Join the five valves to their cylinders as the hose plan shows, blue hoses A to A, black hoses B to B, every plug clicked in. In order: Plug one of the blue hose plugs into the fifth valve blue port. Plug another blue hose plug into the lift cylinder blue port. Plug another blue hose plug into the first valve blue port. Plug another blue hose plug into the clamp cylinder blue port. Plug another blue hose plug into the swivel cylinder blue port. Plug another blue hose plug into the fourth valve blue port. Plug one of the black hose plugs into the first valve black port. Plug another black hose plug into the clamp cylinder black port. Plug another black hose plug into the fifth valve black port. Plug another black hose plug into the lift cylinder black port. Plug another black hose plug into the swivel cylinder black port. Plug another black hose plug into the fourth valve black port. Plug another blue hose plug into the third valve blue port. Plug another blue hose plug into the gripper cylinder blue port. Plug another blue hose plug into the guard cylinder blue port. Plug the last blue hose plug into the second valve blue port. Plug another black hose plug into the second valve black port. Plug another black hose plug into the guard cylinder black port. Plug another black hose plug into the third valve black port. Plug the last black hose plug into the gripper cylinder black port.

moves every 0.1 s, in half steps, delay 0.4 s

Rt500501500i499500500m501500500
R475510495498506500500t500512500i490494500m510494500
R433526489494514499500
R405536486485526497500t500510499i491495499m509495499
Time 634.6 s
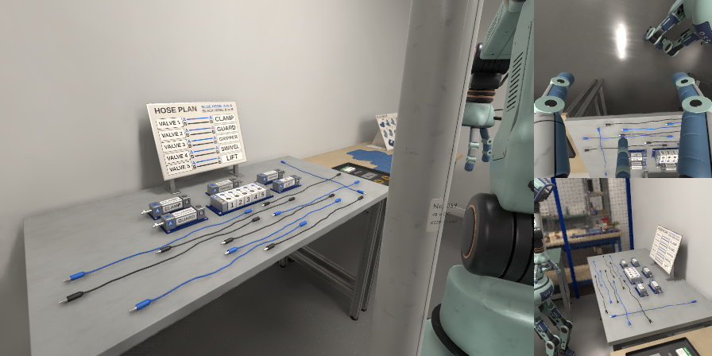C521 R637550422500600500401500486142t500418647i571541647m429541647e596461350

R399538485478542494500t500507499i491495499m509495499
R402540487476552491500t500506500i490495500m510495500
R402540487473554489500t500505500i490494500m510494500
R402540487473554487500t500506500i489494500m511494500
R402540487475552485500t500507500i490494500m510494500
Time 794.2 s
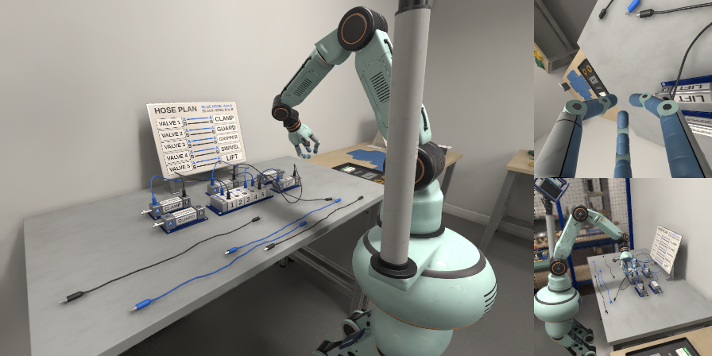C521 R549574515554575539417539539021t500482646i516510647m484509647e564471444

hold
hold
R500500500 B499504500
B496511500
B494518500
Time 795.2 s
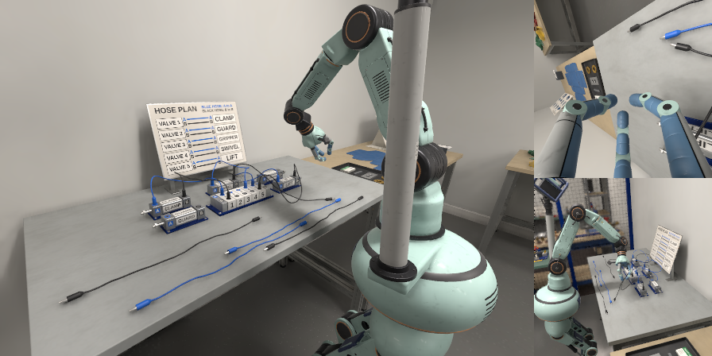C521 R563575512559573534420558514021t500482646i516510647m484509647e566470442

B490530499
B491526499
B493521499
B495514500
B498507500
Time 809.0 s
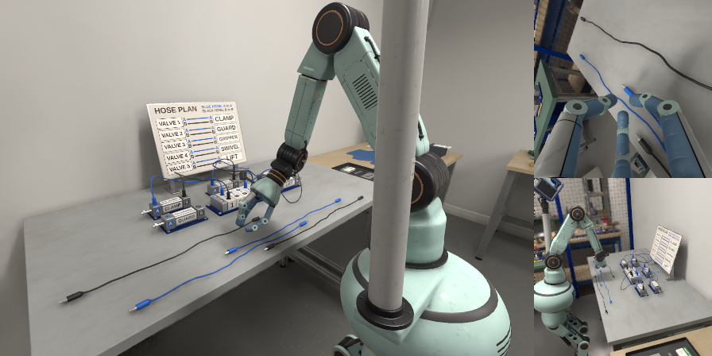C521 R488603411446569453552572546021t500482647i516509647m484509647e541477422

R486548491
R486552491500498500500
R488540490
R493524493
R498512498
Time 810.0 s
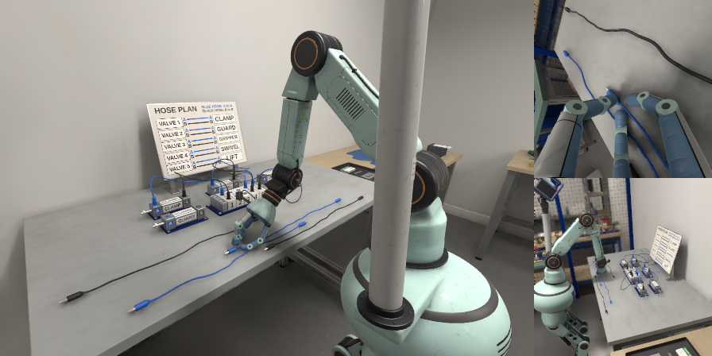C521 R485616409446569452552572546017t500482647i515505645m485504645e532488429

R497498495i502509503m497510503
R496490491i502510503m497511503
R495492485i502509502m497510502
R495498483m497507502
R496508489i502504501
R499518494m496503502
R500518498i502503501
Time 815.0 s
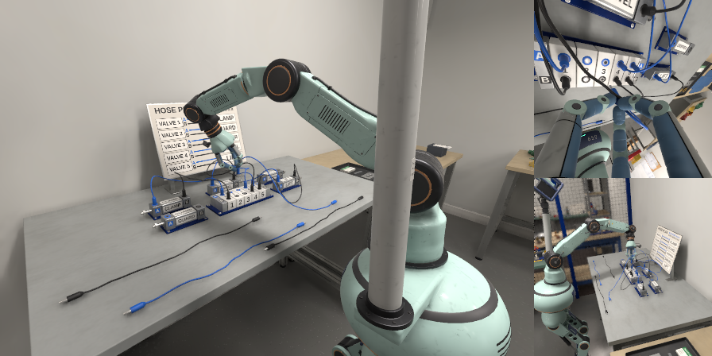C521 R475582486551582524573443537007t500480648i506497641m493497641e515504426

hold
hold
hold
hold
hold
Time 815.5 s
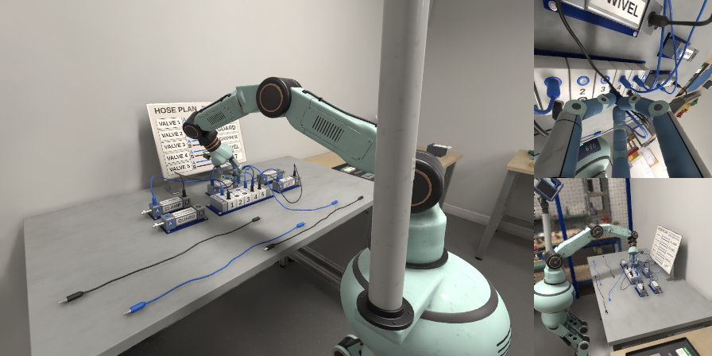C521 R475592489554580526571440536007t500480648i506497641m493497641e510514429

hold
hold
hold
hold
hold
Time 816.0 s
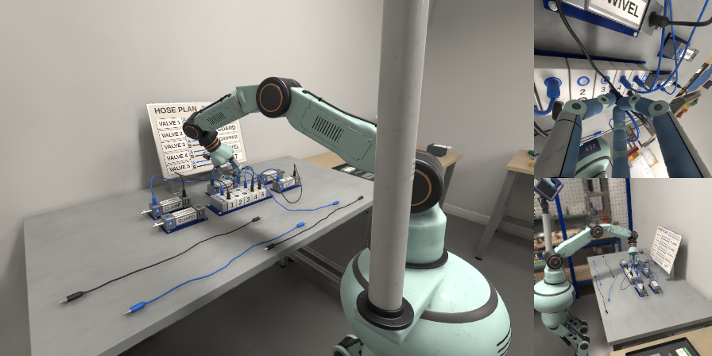C521 R475592489554580526571440536007t500480648i506497641m493497641e510514429

hold
hold
hold
R493508507491504504500
R490516512483508507500
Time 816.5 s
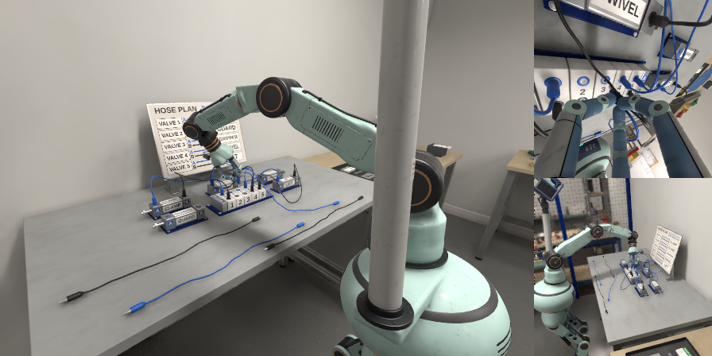C521 R475592489554580526571440536007t500480648i506497641m493497641e510514429

R500520508487508507500
R510518500
R507516496
R500516498
R496520501i484496489m514496491
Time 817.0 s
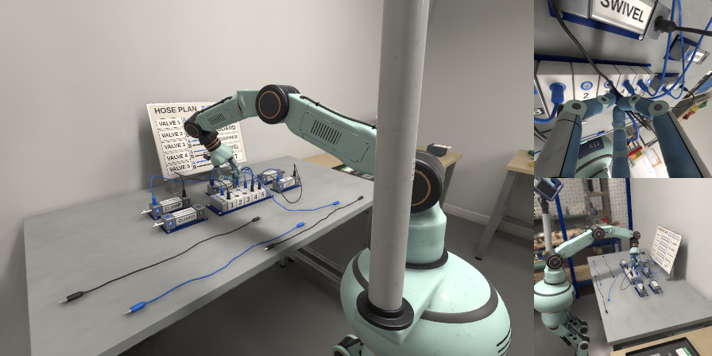C521 R473595491552583518575445538007t500480648i506497641m493497641e510518432

R498526500
R498528498m515495491
R497532496
R498526498
R498526498
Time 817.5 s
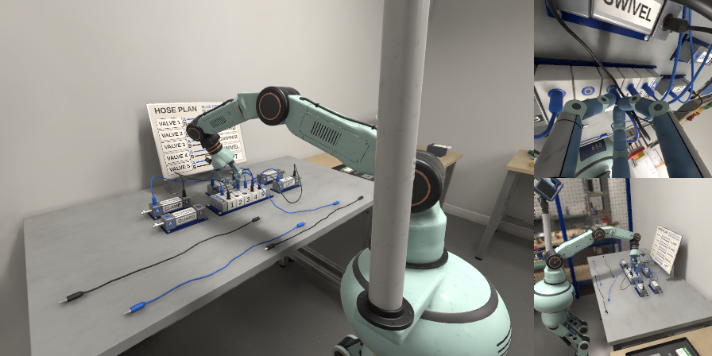C521 R474598490552584517576446537007t500480648i506497641m493497641e510519433

R498524498
R500520498
R502510502
R505500503
R505496503
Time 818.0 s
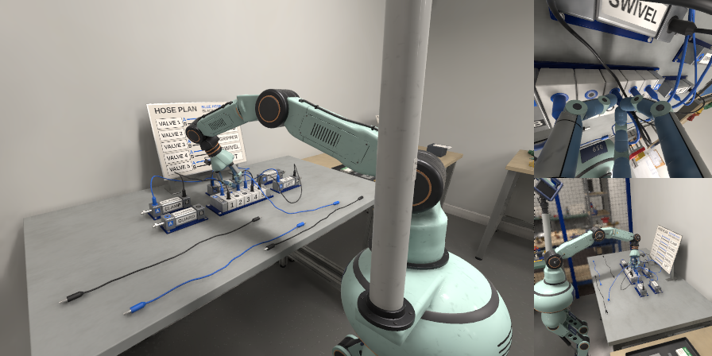C521 R474600490552584517576446537005t500481647i507500641m493501641e509521433

R503494504
R502494502t500502499m515496491
Rt500503499
Rt500504498i484497489
Rm514496491
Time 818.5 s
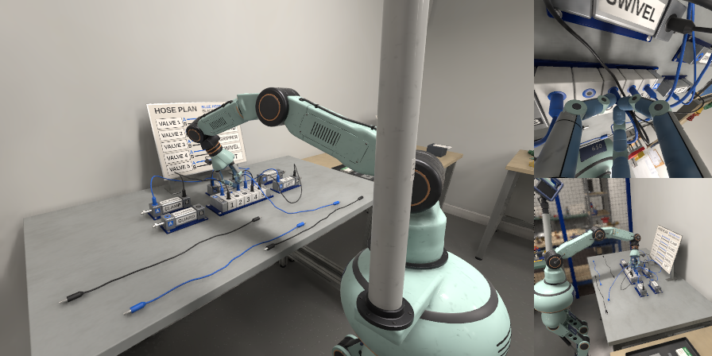C521 R474599490552584517575446538007t500480647i506497641m494497641e510520433

Rt500503499i503507503m496507503
R500498500i513517508m485514507
R496492499t500504499i515520508m485519507
R483458495i513516506m487518505
R469422490498496498500i503502501m498504501
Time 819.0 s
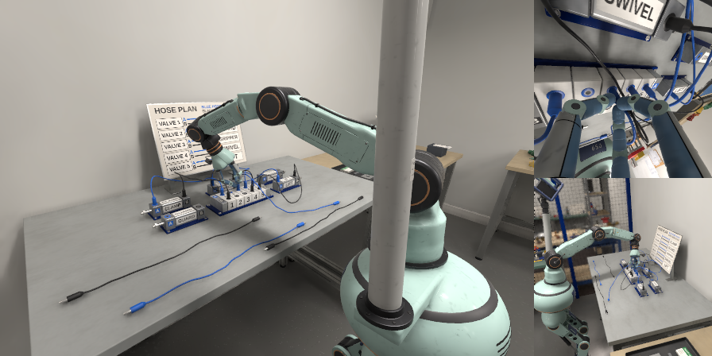C521 R475599490552584517575446538008t500479647i506496640m494496641e510519433

R473400489493488497500t500499500i498496499m503497499
R484396493489478494500i496495498
R499396496482462489500m503497499
R513400495475452487500
R538414495473448485500
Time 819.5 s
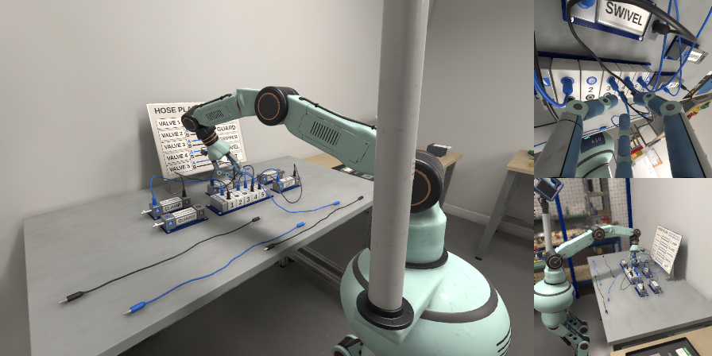C521 R470587489552584517574446540027t500483646i519513648m480514648e509519432

R560434492473446485500m501499500
R582458490470446484500
R591478488470446484500
R593492488470446484500
R593498486472448483500
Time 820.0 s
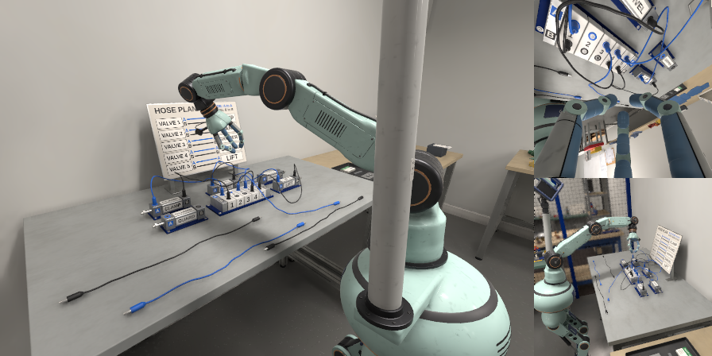C521 R472563488553583520550451571022t500482647i516510647m484510647e513509428

R595500487470448482500
R595498487469448480500
R595500487469448480500
R595500487469448480500
R595500487469450480500
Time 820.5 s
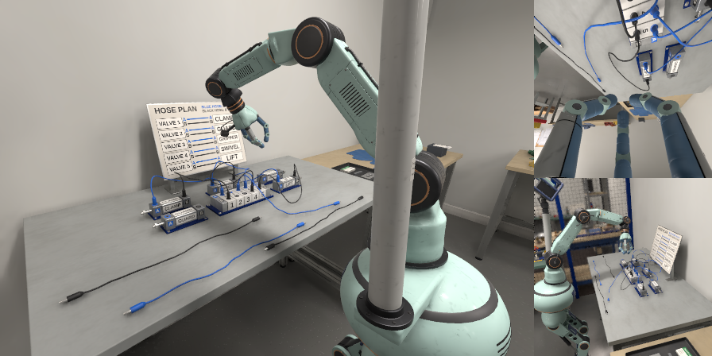C521 R499557485554580526494473596021t500482647i516510647m484509647e531483420

R595498487471450479500
R595500487469450478500
R595500487469450476500
R593500488471450475500
R593504488471452475500
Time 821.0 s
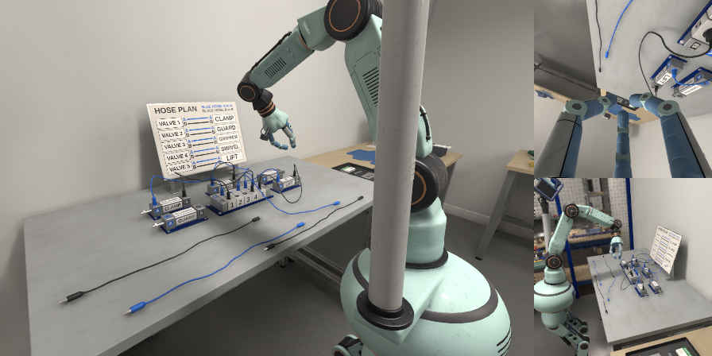C521 R526558481555578530446505584021t500482647i516510647m484509647e548470412

R589520488469452476500
R582538490469452476500
R562562492468452474500
R540582494468452472500
R520592498470452471500
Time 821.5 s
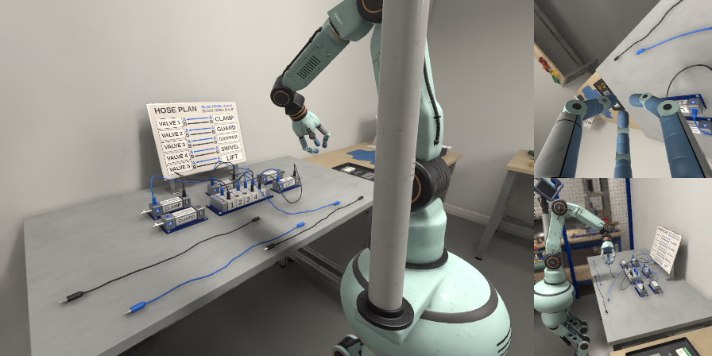C521 R552558478556575535420539545021t500482647i516510647m484509647e562462403

R506596499470452473500
R500602500470454473500
R498604500473460477500
R498608500480470482500
R500600498487480488500
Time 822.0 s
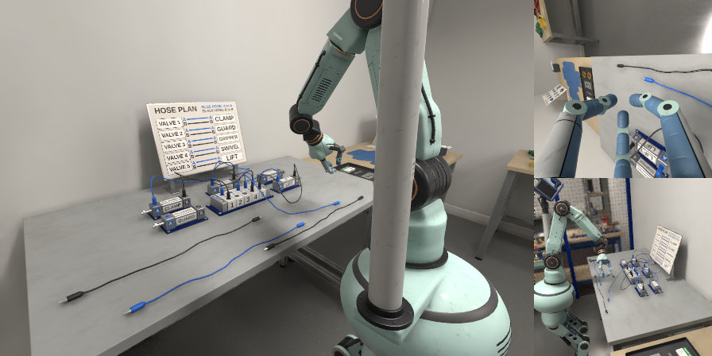C521 R564578477558571540425565492021t500482647i516510647m484509647e560464407

R500562498
R500520500498498500500
hold
hold
R500500500
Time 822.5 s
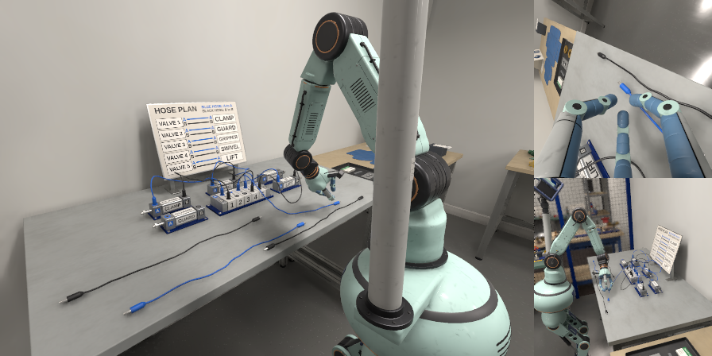C521 R564605476559569542444572459021t500482647i516510647m484509647e545478427

hold
R502504502
R520526516
R535546532
R533550530
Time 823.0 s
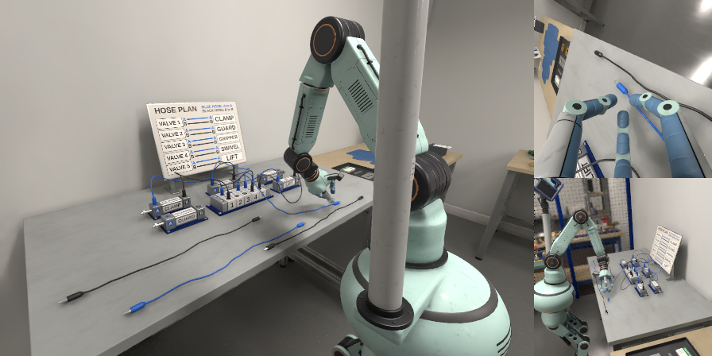C521 R564606476558569542444572459021t500482647i516510647m484509647e544480429

R518540517
R507524505
R502512500
R502508500500498500500m499505501
Ri501506502m498506501
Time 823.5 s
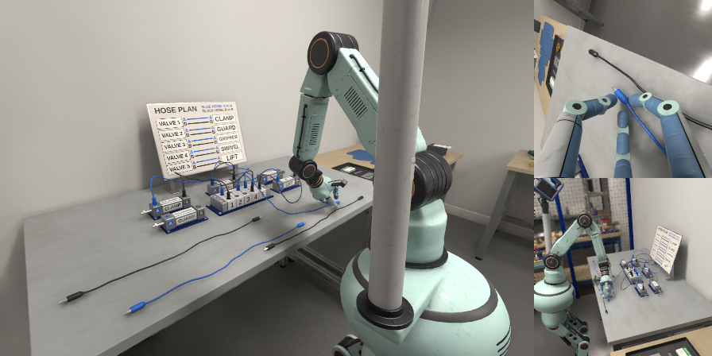C521 R570615482558570542444572459021t500482647i516510647m484509647e543486437

R502506502i502507503m498507502
Ri502508503m498508502
Ri503509503m498509502
Ri483494490m517495492
Ri481494489m518494490
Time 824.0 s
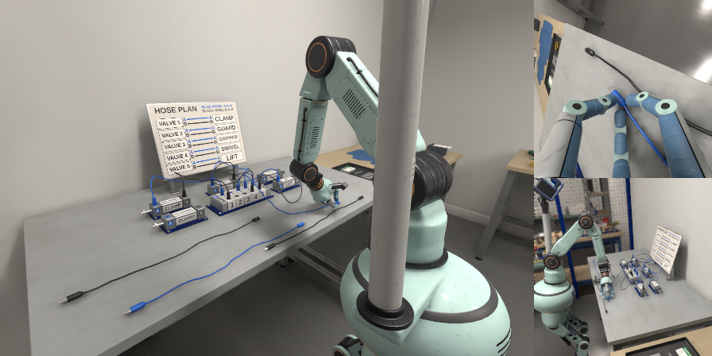C521 R570617482558569543444572459017t500482646i514504645m485504645e543488439

hold
Rm511497494
Ri487498492m512498494
Ri486498491m513497493
Ri486497491m514497493
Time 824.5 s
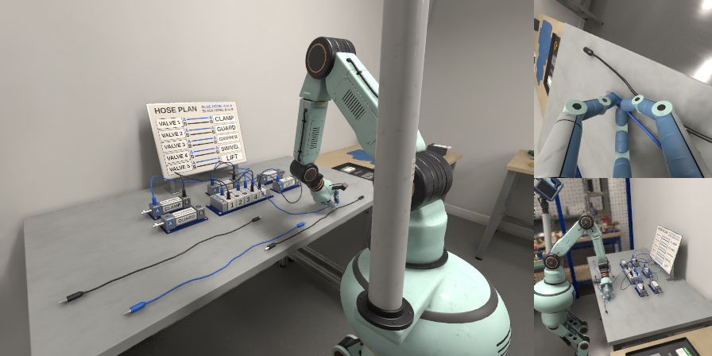C521 R571617482558570542444572458006t500481647i507501641m492501641e543489439

Rt500501500i485497490m514497492
hold
hold
hold
R500456500501502506500
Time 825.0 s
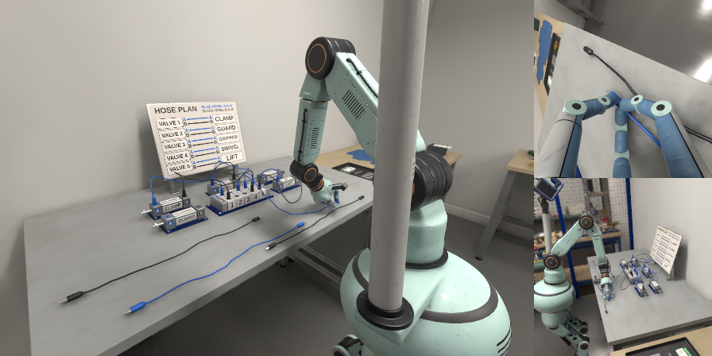C521 R570617482558569543444572459006t500481647i506500640m493501641e543489439

R500410500500504512500
R504392499498508523500
R504396499498510529500
R502396502498510533500
R501398504497512535500
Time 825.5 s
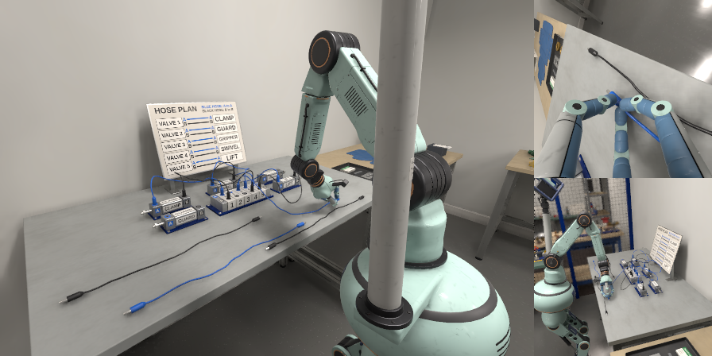C521 R570611482556571542442570459006t500481647i506500640m493501641e545485437

R495402507497514535500
R483406516494514534500
R463422532494514534500
R444442546493514534500
R431468554491514535500
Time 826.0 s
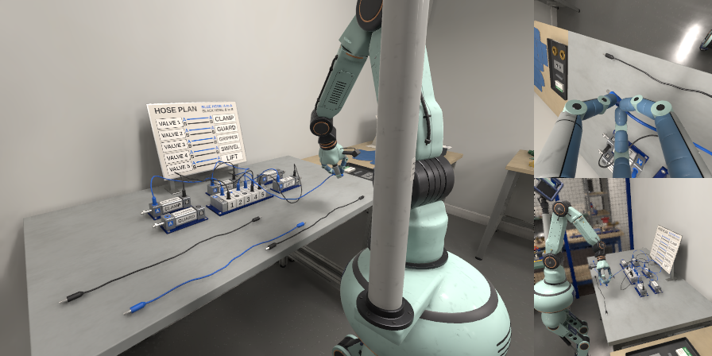C521 R570583482537585537420550465006t500481647i506500640m493501641e564464410

R426488560491514535500
R425498562493514534500
R425500562490514533500
R424502560488516533500
R424504560488516533500
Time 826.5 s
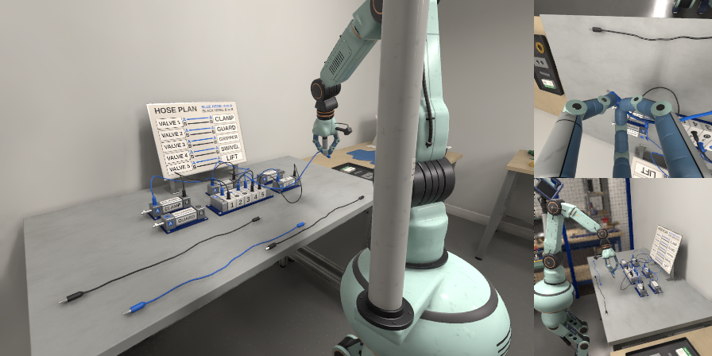C521 R556567493513595528405520475006t500481647i506500640m493501641e569461403

R425504562488516533500
R425504562488516533500
R425504562486514533500
R424504560484514534500
R424504560484514532500
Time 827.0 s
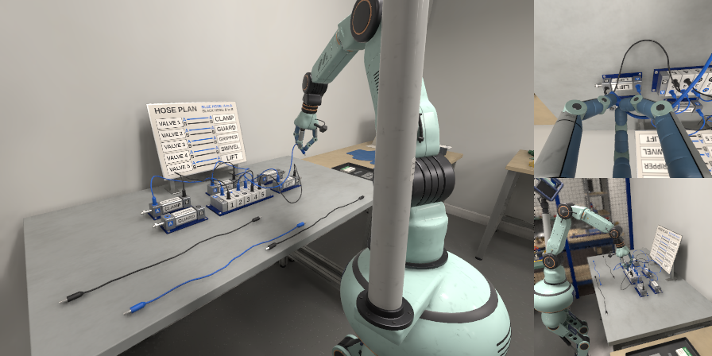C521 R535567509487598518401489489006t500481647i506500640m493501641e565468420

R424508560484516530500
R428522557482514530500
R431538554482514530500
R445564543481514528500
R462588532483512526500
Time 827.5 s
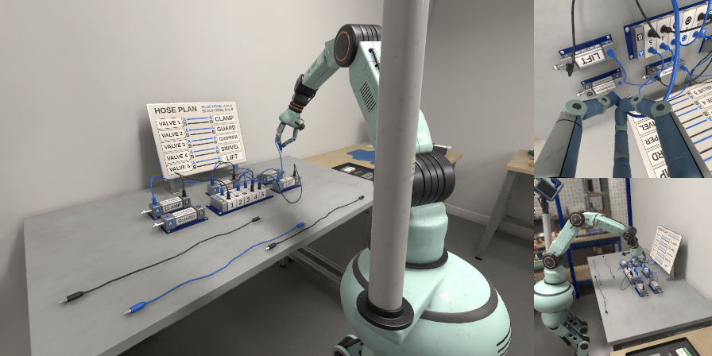C521 R514567525462592508408461506006t500481647i506500640m493501641e560481439

R481604516489508518500
R495604505494504509500
R500568500
R500526498
hold
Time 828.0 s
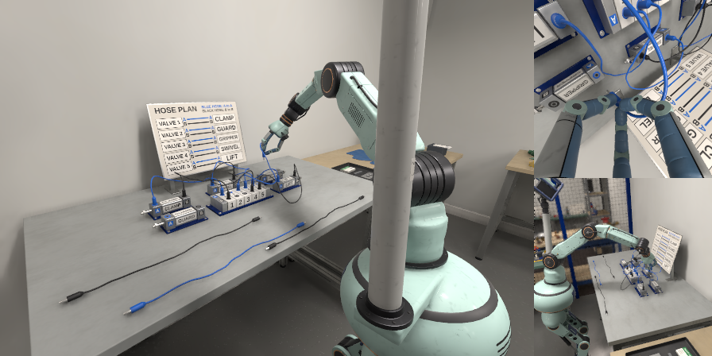C521 R498581537441581500421443523005t500481647i506500640m493501641e557501456

R502502498
hold
hold
R504512497496498503500
R505522495495496505500
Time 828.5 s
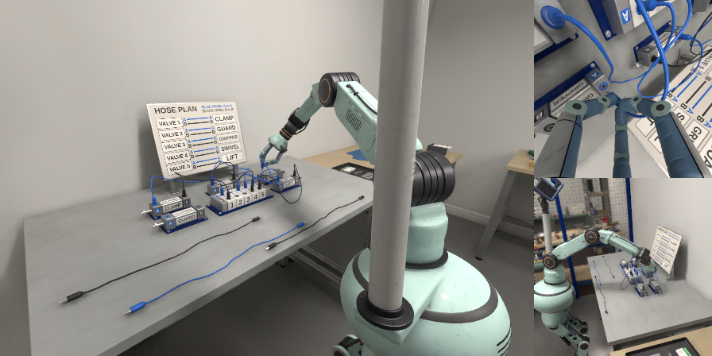C521 R498592537439579499423441525005t500481647i506499640m493501641e557509461

R500524500
R493520505
R495518503
R500518500
R504522499
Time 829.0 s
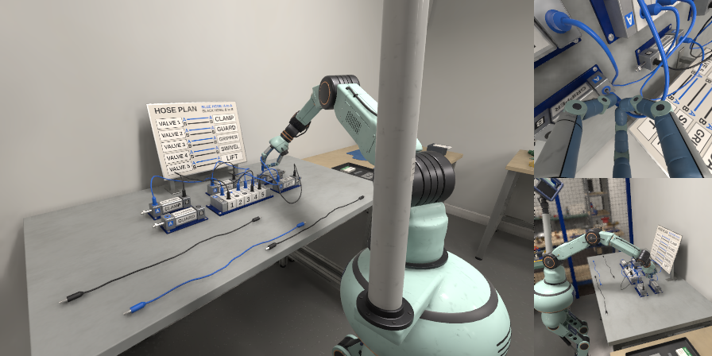C521 R499596536437578496424440525005t500481647i506499640m493501641e557511462

R502526500
R502528500
R502530498i485495490m513495492
R501530496i485495490
R501526496
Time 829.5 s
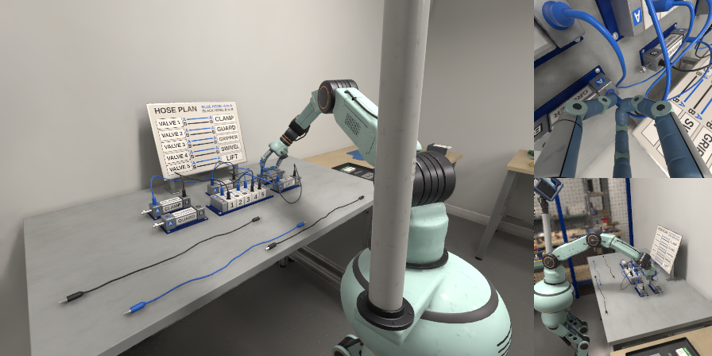C521 R498599537437578496424440525005t500482647i506501640m493502642e557514463

R503526495
R505524497498500498500
R504524499
R502522502
R499522504
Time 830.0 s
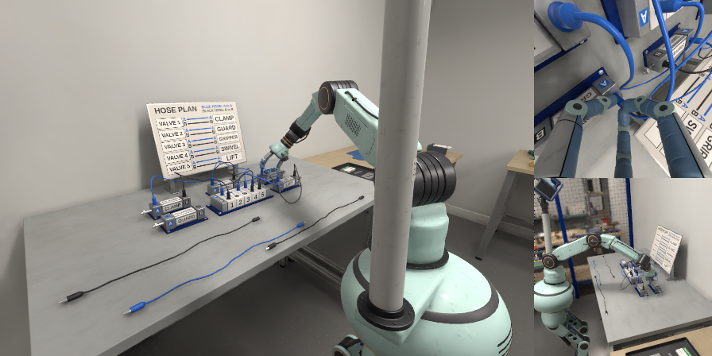C521 R499601537437577497425439525008t500482647i507505641m493506642e557515464

R496522503
R496520501
R496516499
R494506499
R494496499
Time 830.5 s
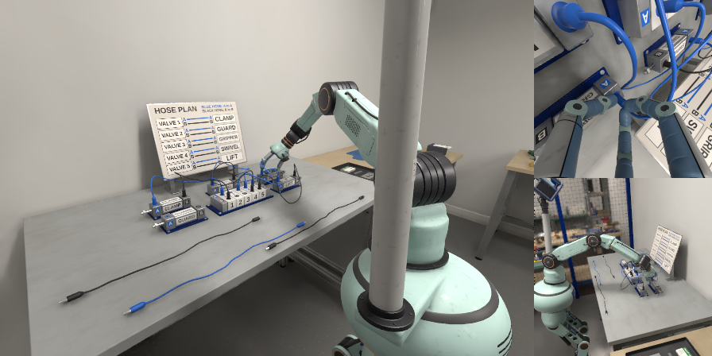C521 R499602537436577496425439525009t500482647i508506641m494507642e557515464

R496492499
R498490498
Ri485497490m514497492
Ri485498490
R500496500m515498492
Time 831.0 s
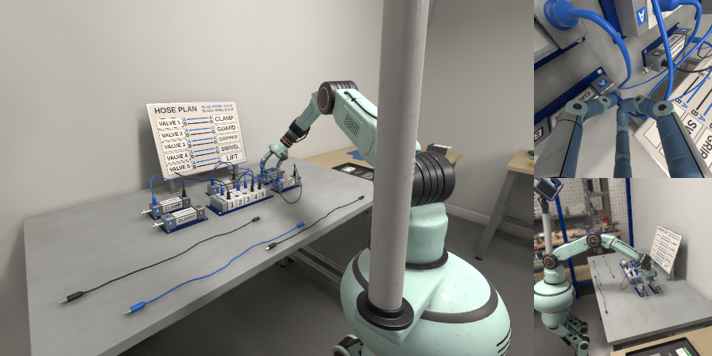C521 R498601537437577496424440525006t500482647i507501640m493502642e557515464

Ri485498490
Ri507508505m494508504
R502498500i514513509m488512507
R504492501i515515509m487513507
R523462502i512511506m491507504
R541428500498502500500i505505502m499500500
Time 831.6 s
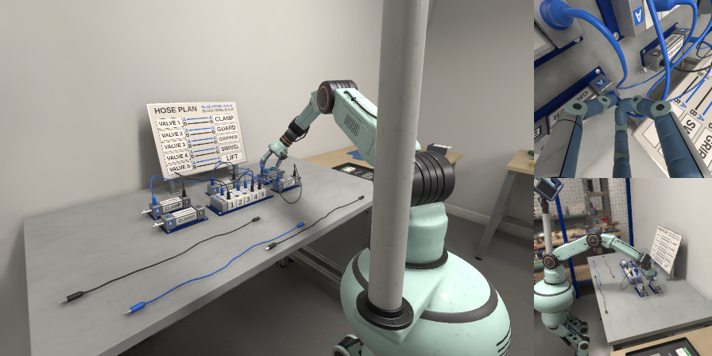C521 R498600537437578496424440525005t500481647i506499640m493500641e557514463

R535408491494504499500m502497498
R512410477489508498500i498498499
R486432450483512497500i496496498m502498499
R470462420479516498500i495495498
R465484405475520497500
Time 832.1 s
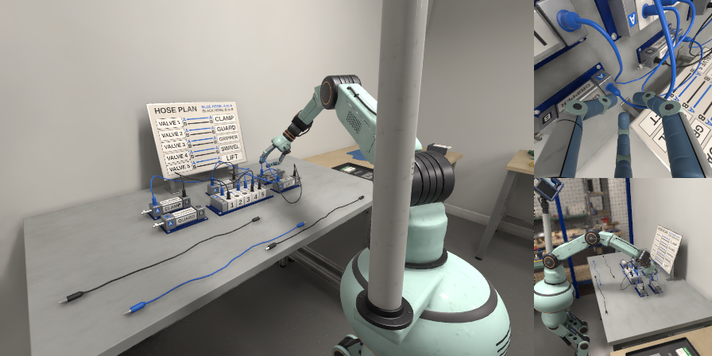C521 R502591537437577496425440526028t500482647i521514649m481512648e559509462

R464494399473522495500
R464500401471522496500
R464500399471522496500
R464500399471522496500
R464500401472522493500
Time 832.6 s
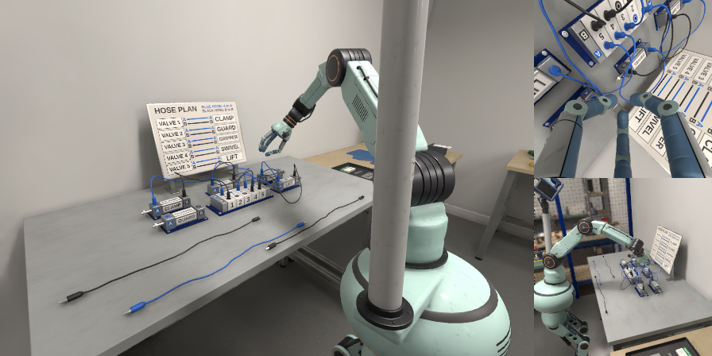C521 R499576521438578493428447545021t500482647i517510647m484509646e558492450

R464500401472522493500
R464500401472522493500
R464502401470522494500
R464500401470522494500
R466500401472522493500
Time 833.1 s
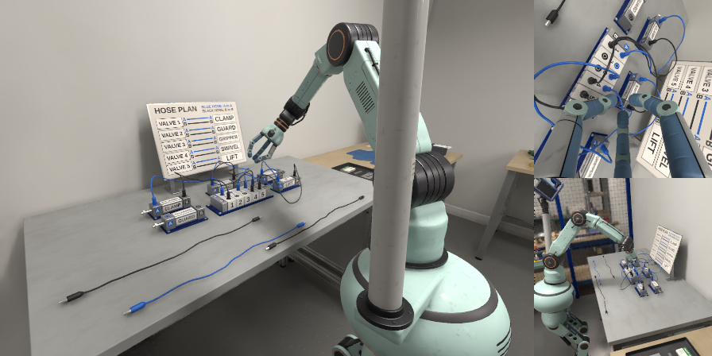C521 R489576494439578486439465571020t500482647i516509647m484509646e555480435

R466500401472522491500
R464500401472522491500
R462500400472522491500
R464500401474522491500
R466500403474522491500
